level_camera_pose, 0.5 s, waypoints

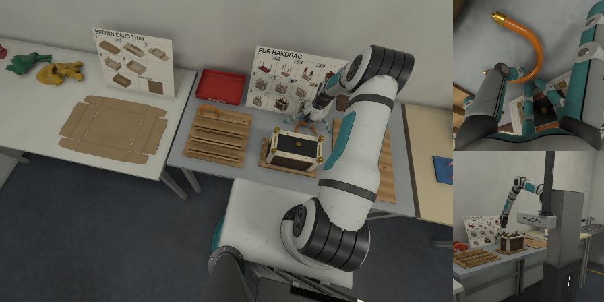R 416 925 558, 1 100 0, 25 0 97, 24, tips 0 -20 147, 111 -36 131, 12 17 147, -12 16 147, -113 -37 129. Base. Camera 938, 0 92 39, 100 0 0
R604731389501600500525500597024t500500500i500500500m500500500r500500500l500500500 B500500500

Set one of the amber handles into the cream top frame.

R604733389501600500525500597017t500505500i502499498m497496500r503496500l500500501
